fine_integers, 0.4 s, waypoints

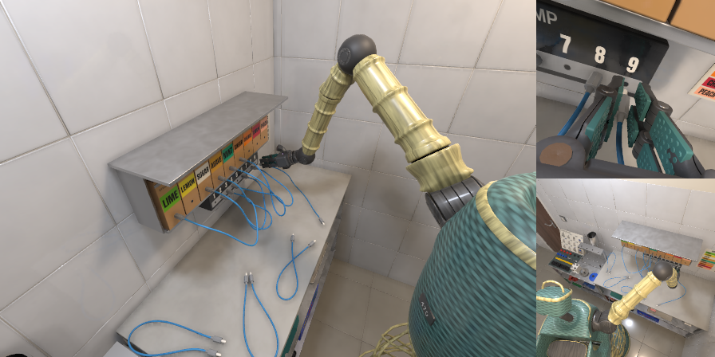R 646 -785 247, 87 -32 -38, -35 -94 0, 16. Base. Camera 501 318 919, 10 -81 -57, -99 -10 -2
64555,-78489,24725,24167,-4305,16239,1621,0,0,0

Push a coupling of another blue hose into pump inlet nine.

64956,-78863,24560,24178,-4318,16228,39,-3,-14,1
